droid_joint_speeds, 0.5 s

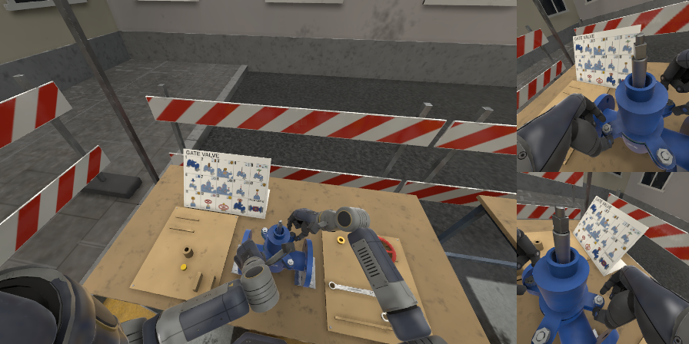R joints 40 27 -62 84 51 -65 -13, 480 -52 911, -21 27 -94, 80 60 0, 15, tips 15 26 124, 15 68 126, 7 43 74, -10 40 66, -21 39 59. L joints 67 13 -125 108 -30 -93 109, 376 54 912, 24 -24 -94, -69 -72 0, 15, tips 15 -26 125, 15 -68 126, 7 -44 74, -10 -40 66, -21 -39 60. Torso joints 701. Base. Camera 115 13 1565, 70 12 -70, 17 -99 0

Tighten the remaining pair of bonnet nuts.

[-0.02, 0.02, 0.00, -0.02, 0.01, -0.01, -0.01, 0.85, 0.000, 0.000, 0.000, 0.000, 0.000, 0.000, 0.000, 0.000, 0.000, 0.000, 0.000, 0.000, 0.000, 0.000, 0.000, -0.02, -0.21, 0.10, -0.10, -0.19, -0.10, 0.07, 0.84, 0.000, 0.000, 0.000, 0.000, 0.000, 0.000, 0.000, 0.000, 0.000, 0.000, 0.000, 0.000, 0.000, 0.000, 0.000, 0.000, 0.000, 0.000, 0.000]
